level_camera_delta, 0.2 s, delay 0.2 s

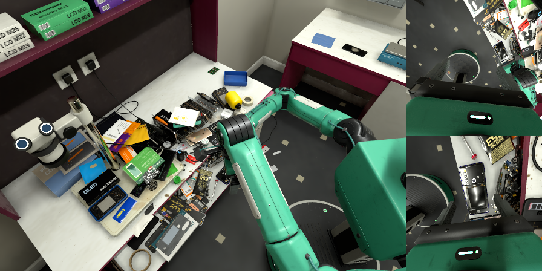R 114 999 594, -10 99 -14, -76 1 64, 90. L 63 665 350, 0 100 0, -9 0 100, 110. Camera 1089, -2 80 60, 100 3 0

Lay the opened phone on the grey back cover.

R499523498500499501500 L501500500500500500500
